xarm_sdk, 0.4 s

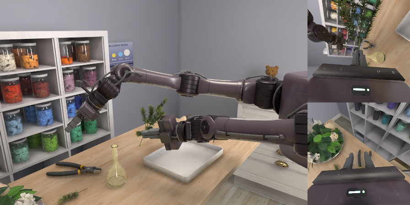R 750 -515 198, 70 -23 -68, -31 -95 -1, 32. L 511 -354 185, 62 -75 -23, -25 9 -96, 2. Camera 812 386 532, -39 -88 -28, -91 42 -2
right.set_servo_cartesian([750.0, -515.3, 198.5, -179.3, -47.4, -18.8])
right.set_gripper_position(249)
left.set_servo_cartesian([511.4, -354.1, 184.7, -103.5, -7.4, -138.8])
left.set_gripper_position(12)

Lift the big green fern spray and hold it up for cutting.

right.set_servo_cartesian([767.0, -511.8, 190.5, -180.2, -45.4, -22.5])
left.set_servo_cartesian([509.5, -354.7, 184.9, -103.5, -7.5, -138.8])
left.set_gripper_position(0)
